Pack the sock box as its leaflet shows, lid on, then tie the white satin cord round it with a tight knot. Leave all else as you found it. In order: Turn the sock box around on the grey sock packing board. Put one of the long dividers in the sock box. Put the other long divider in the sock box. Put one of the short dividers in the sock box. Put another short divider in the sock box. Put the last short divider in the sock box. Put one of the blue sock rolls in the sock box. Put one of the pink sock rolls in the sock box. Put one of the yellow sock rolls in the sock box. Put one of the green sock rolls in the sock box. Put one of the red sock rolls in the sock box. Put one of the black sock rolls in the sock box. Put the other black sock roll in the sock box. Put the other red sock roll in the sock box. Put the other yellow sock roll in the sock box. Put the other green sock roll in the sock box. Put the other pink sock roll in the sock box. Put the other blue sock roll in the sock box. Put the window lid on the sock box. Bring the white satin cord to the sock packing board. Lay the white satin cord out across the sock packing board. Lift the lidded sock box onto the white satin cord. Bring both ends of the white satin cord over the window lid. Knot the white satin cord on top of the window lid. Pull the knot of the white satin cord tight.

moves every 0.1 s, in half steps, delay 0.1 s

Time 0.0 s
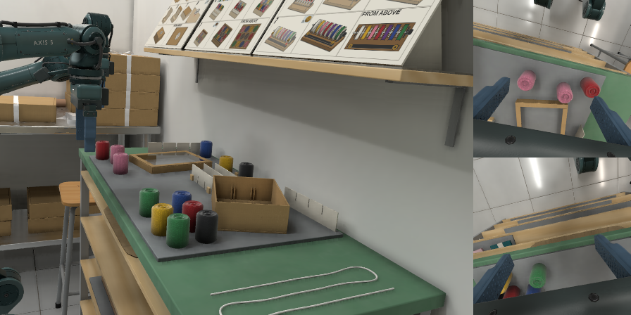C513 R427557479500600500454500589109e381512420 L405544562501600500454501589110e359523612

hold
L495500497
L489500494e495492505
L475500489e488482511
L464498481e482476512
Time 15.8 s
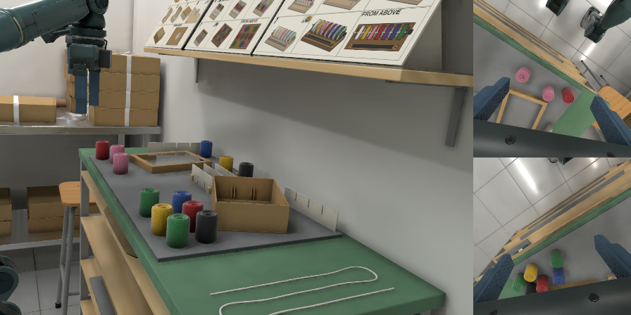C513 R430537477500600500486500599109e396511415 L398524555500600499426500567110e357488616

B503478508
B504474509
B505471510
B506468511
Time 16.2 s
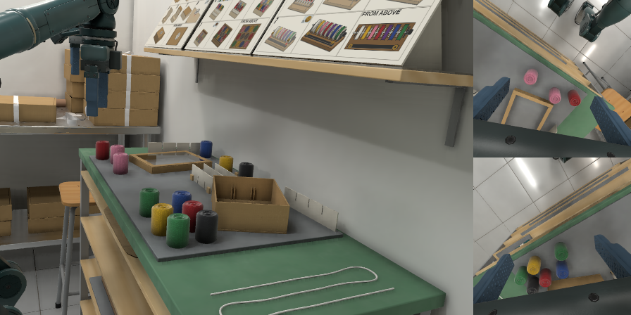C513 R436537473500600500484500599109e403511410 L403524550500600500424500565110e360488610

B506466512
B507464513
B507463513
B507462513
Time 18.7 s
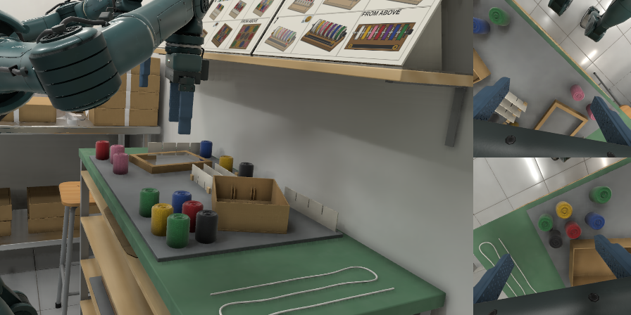C513 R480537447500600500470500595109e458511380 L437524519500600500416500554110e386488572

R504508509502514502484 L485518515500500500468
R507512517505524503500 L469536529
R510516520505532503486 L455550542500500500460
R511520522505536505500 L447562551500500500464
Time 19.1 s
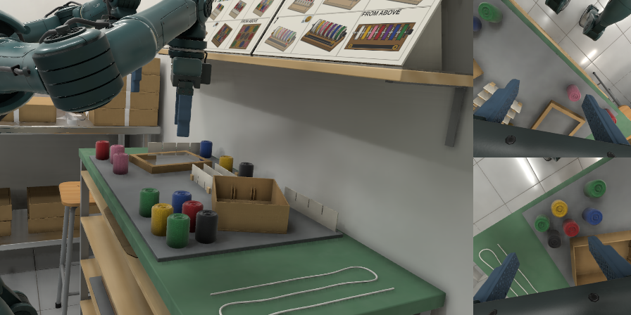C513 R482540450498600503486497599085e459511381 L431531525500600500416500554077e381492579

R511520524507536505485 L443568554500500500460
R513520524507538503500 L440568557500500502467
R513520522507538503485 L440568555
R513520522507538505500 L440568557
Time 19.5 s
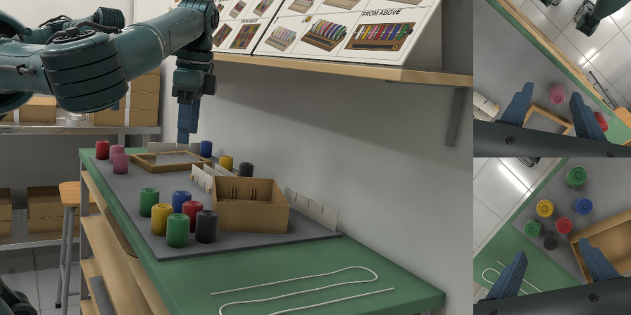C513 R484544455497600508515492599061e460511383 L418546537500600500416500554041e367501591

R513520524507536505485 L442568556
R513520524507536503500 L445564552
R513520524507538503485 L450556547e426526527
R513520522507538505500 L464540534
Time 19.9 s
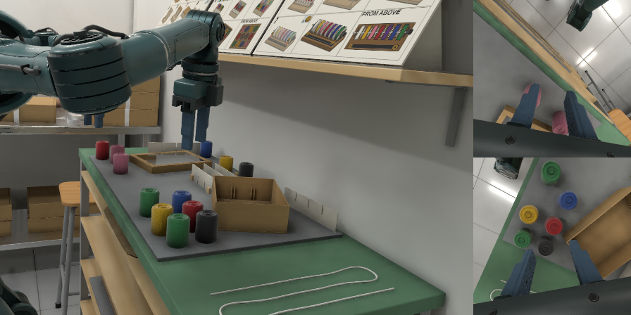C513 R487549460498599514541488590037e461512384 L407560548500600500416500554035e351509599

R513520522507536505500 L478524521
R513520522505536507500 L490512510
R513520524506536509500
R513520524506536509500
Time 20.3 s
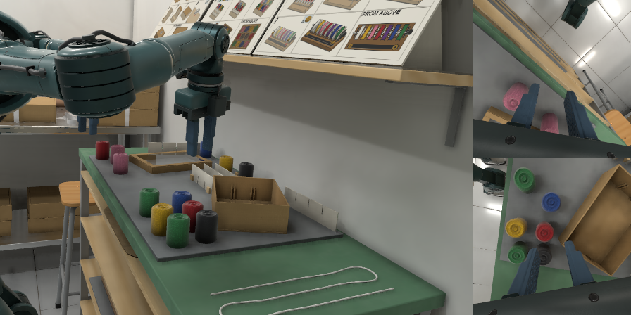C513 R489553465497598518562487577034e462513385 L404563551500600500416500554035e347511600

R511520522506536509500e504498509
R511520522506536511500e505498507
R513518524508536511500e505502507
R513520524506536511500e506504509
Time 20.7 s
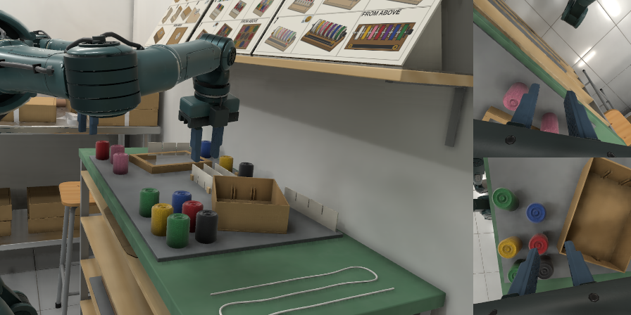C513 R492557470496597525583490554034e464514388 L404563551500600500416500554035e347510600

R513520522506536509500
R513520522506536509500
R513520524506536511500
R513518524506534511500
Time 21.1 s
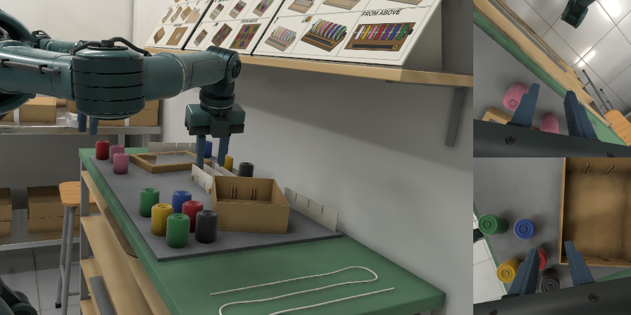C513 R494561475496596529594494532034e465514389 L404563551500600500416500554035e347510600

R513518522506532509500
R509514516505526507500
R506510511503518505500
hold
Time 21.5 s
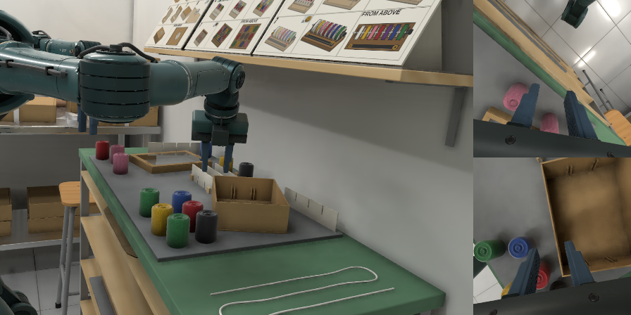C513 R496565479496594534599500511034e466516391 L404563551500600500416500554035e347510600

R500502502500502500500
hold
hold
R499508506500500500497
R499518515
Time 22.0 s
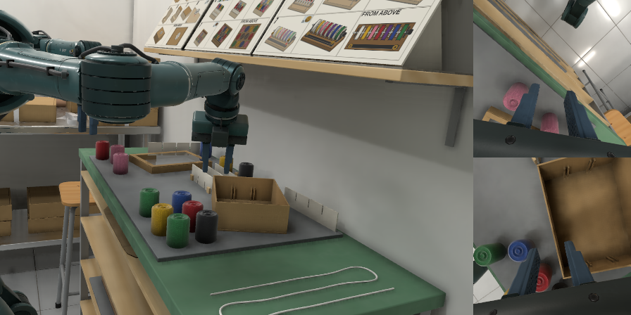C513 R497566480497594534600500509033e467516392 L404563551500600500416500554035e347510600

R501530524500498500490
R500538533500498498488
R500542533
R499542527
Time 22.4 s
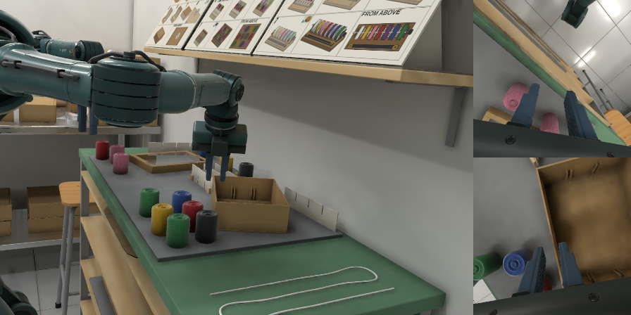C513 R496572485497594534599500510019e469518396 L404563551500600500416500554035e347510600

R500540518
R499538515
R500530512
R500524510
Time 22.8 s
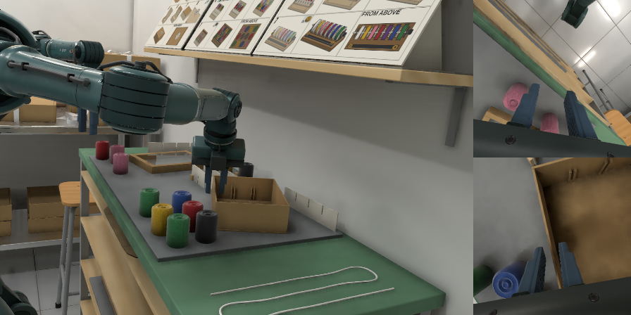C513 R496581489497594534600500510019e471520400 L404563551500600500416500554035e347510600

R499514506
hold
hold
R500500498500500500480
hold
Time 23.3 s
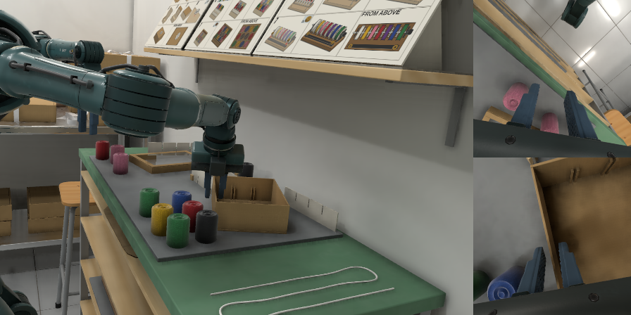C513 R496583490497594534599499510019e471522401 L404563551500600500416500554035e347510600

hold
hold
hold
hold
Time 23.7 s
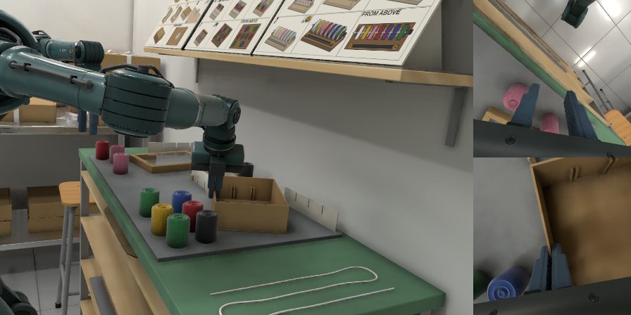C513 R496583490497594534599500510002e471522401 L404563551500600500416500554035e347510600

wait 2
R500486500
R500470500
R500450502e502476500
R500438502e502474500
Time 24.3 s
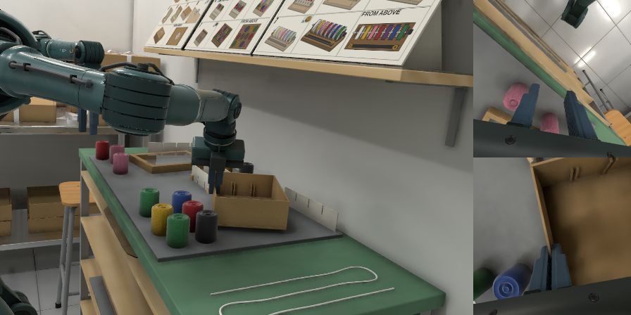C513 R496579490497594534600500510002e471521401 L404563551500600500416500554035e347510600

R500432500
R496436501
R486448513500508500500
R474466525498518500500
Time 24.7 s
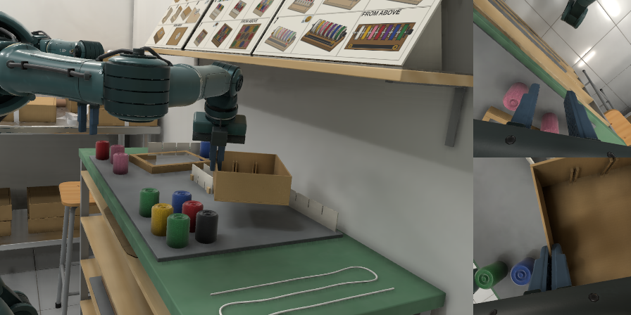C513 R495565491498594534600500507002e471516401 L404563551500600500416500554035e347511600

R463482538498528500500
R454494546498534500500
R449500549498536500500
R449500549496536501500
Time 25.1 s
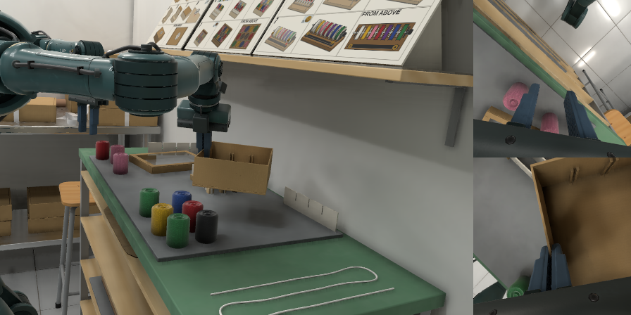C513 R486562500505595532599500483002e474514407 L404563551500600500416500554035e347511600

R449500549496536501500
R449500549496538501500
R448500547498538500500
R448500547500538500500
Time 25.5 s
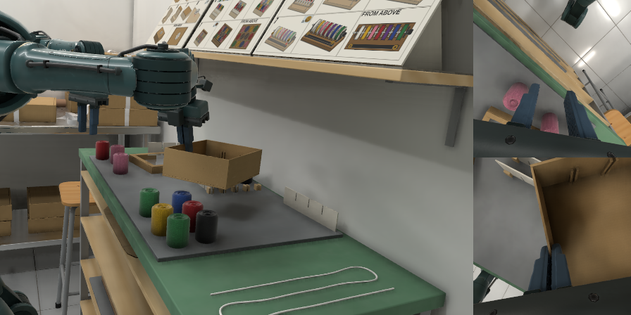C513 R476563509512595527592500460002e477514417 L404563551500600500416500554035e347511600

R449500549502538500500e507490574
R449500549502538498500e503488579
R451498549502538498500e498490584
R449500549502536498500
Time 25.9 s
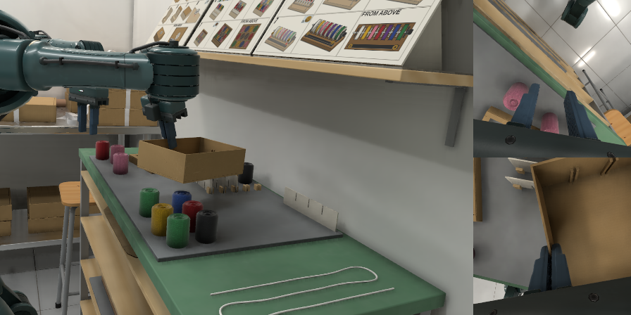C513 R465563520520595524577500436002e478512433 L404563551500600500416500554035e347510600

R451500549502536498500
R450500547502538498500
R455504542504536497500
R464514534504528497500
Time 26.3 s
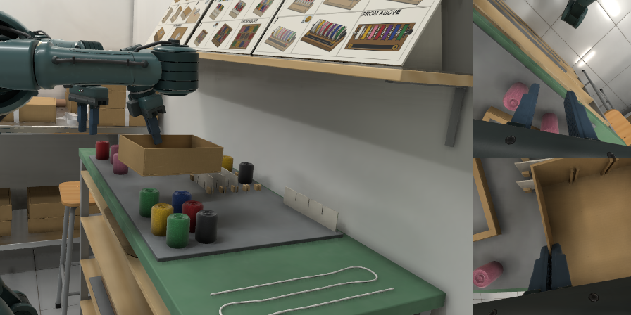C513 R453563531529594518553500415002e475511455 L404563551500600500416500554035e347511600

R478530521502516498500
R490546510
R496554503
R500554500498500500500
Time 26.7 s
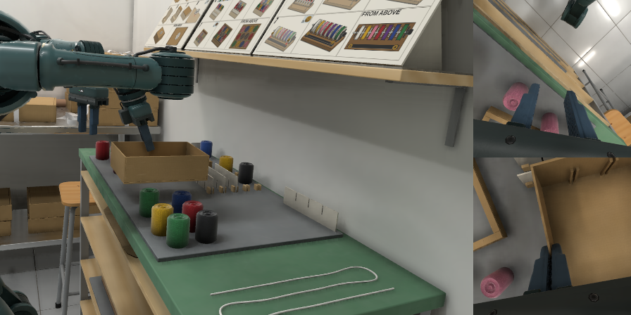C513 R450572534531594517547501412002e473516460 L404563551500600500416500554035e347511600

R500552498
R500548500
R500536500
R500522500500502500517
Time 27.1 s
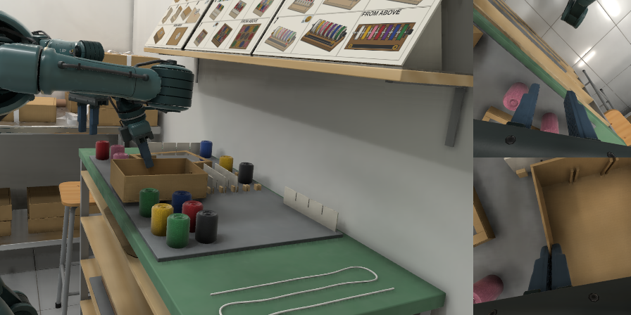C513 R450582534530594516547500412002e473521461 L404563551500600500416500554035e347511600

R500510500
hold
hold
hold
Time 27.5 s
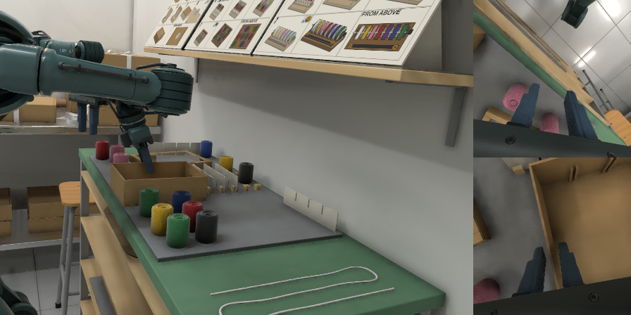C513 R450583534531594516546500411019e473522461 L404563551500600500416500554035e347511600

hold
R495488497 L503500505500494498500
R493474493500498500500e500480502 L509502513500488498500
R491460487498494500500 L515504524500478498500
R496454480496490501500 L519506533499470496500
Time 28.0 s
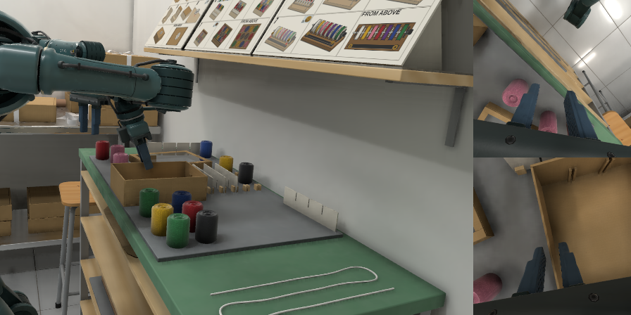C513 R448578533530594516548500412019e473519460 L405564554501600500411501546035e346511600

R511466471492480502500 L522506538499466494500
R524482467491470504500 L522508540499464494500
R531492463489466504500 L524508540499462496500
R533494461488466502500 L524508540499462496500
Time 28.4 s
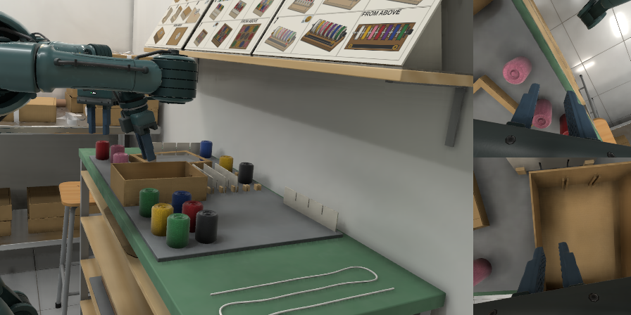C513 R453573526525596515564495423019e476515451 L410565562505600499402505521035e343513601

R533494461488466502500 L524506540501464494500
R533494461487466505500 L523506542501464494500
R533494461487466505500 L525506542499464494500
R533494461488466502500 L524508540499464494500
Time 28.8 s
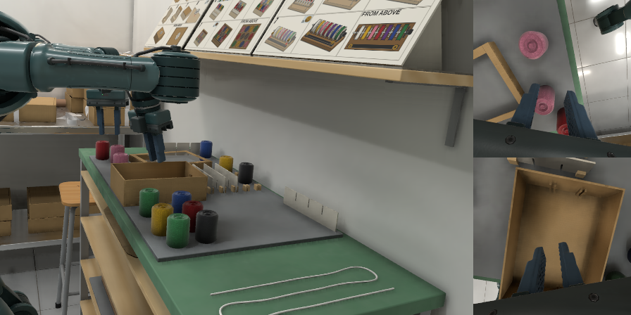C513 R460572517519597512581491443019e478514441 L416566571509600500401509493035e342514601

R533494461488466502500e502486459 L524508540501464496500e502500502
R533494461489466504500 L522506540501464496500e502498502
R533494463491466504500 L522506540499464494500e502500502
R533494463493466505500 L522508540499464494500e504504501
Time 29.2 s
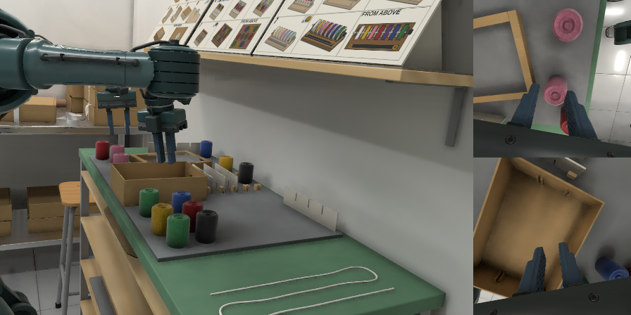C513 R466571510515599508592489463019e478512434 L420568578512599502405512470035e342514601

R533492461493464505500 L525508542501462494500e506502501
R533494461495464505500 L525506542501462494500
R533494461495464505500 L523506542499464496500
R533494461493466505500 L522506540499464496500
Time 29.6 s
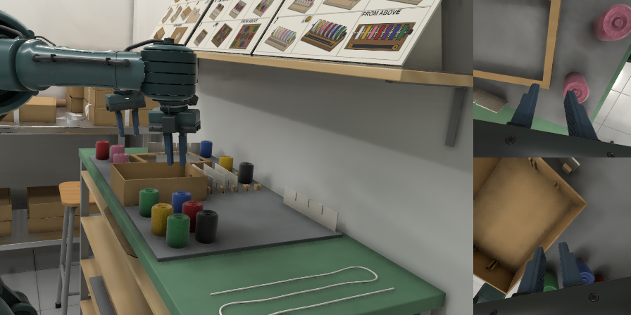C513 R474569501508599507599492492019e477512421 L426569589515599506420515442035e344515601

R533494463493466505500 L524506540498464492500
R533494463493464505500 L524506540496464491500
R531494463493466505500 L522508540495464493500
R530494466495468505500 L524508540493466493500
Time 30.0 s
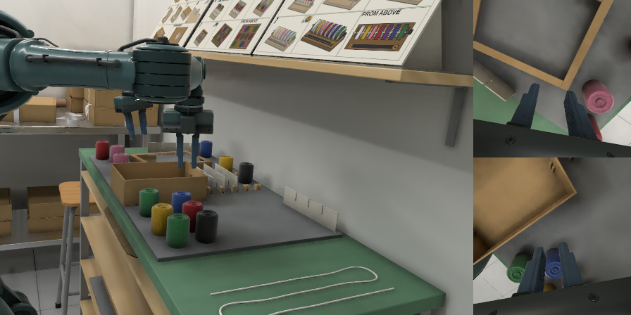C513 R480568493503600503599497515019e477512416 L430570596518598507436517425035e345516600

R523496473496476503500 L524506540494466491500
R515498483496484503500 L524506540494464491500
R507498493 L522506540494464491500
L522508540495464493500
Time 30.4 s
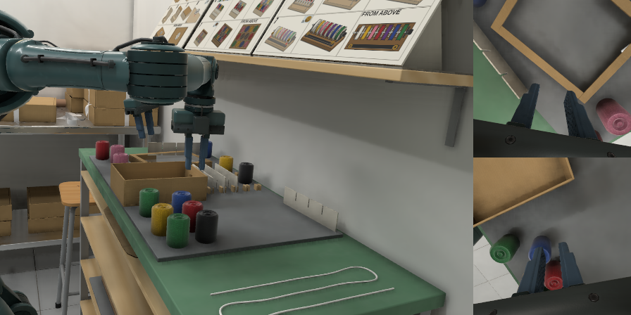C513 R485567488500600500595500530019e476512413 L435572605522597507459515410035e348517600

L524506540495464493500
L524506540494464491500
L525506542494466491500
L525506542494466491500
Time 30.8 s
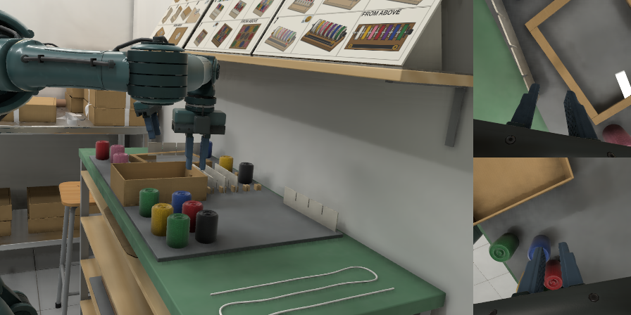C513 R485567488500600500595500530019e476512413 L441574615526596508489511401035e353520598

L522506540495464493500
L522508540495464493500
L522506540494464491500
L522506540494464491500
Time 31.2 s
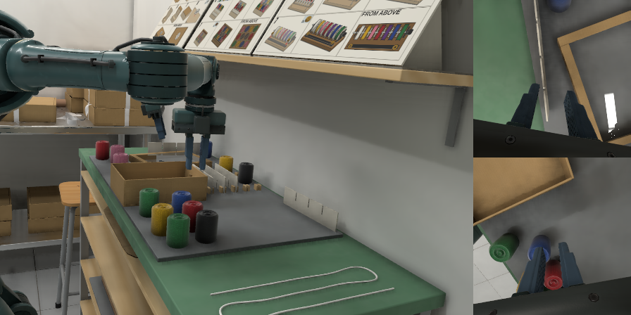C513 R485567488500600500595500530019e476512413 L446575623529595510516506401035e358521597

L524506540495466493500
L522506538495468493500
L516504529497476495500
L510502518499484496500
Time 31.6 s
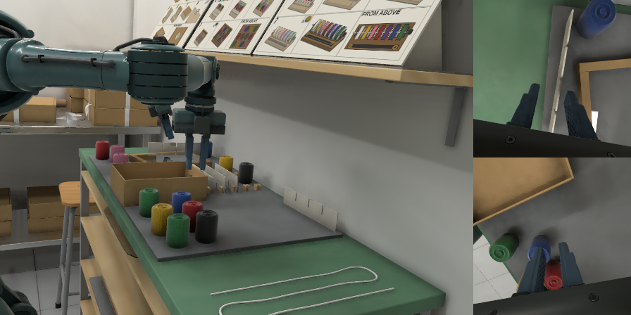C513 R485567488500600500595500530019e476512413 L451576631531594513538500407035e365522594

hold
L501500504
L500500502500500500500
L500500500
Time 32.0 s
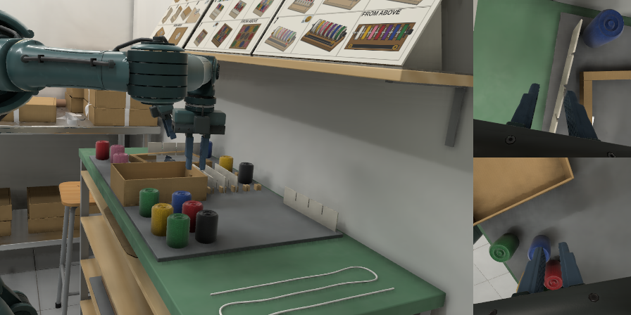C513 R485567488500600500595500530019e476512413 L451576632531594514541500409035e366522593

L502502498500500500480
L507506495
L514510489500502500500
L521516484
